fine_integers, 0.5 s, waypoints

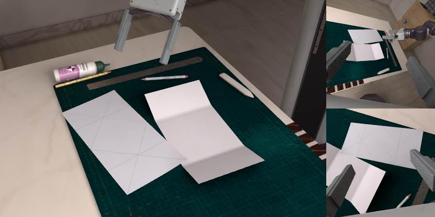R 460 -435 149, 66 -10 -74, -16 -99 -1, 104. L 492 9 388, 12 -91 -40, -92 -25 30, 104. Camera 1102 -154 583, -71 -26 -65, -33 94 -1
45999,-43464,14903,28745,-2370,11068,10400,49227,932,38768,17808,-10984,8695,10400

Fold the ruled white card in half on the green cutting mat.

58234,-44434,9976,25987,-7834,10740,10400,49169,995,38798,17779,-10984,8711,10400
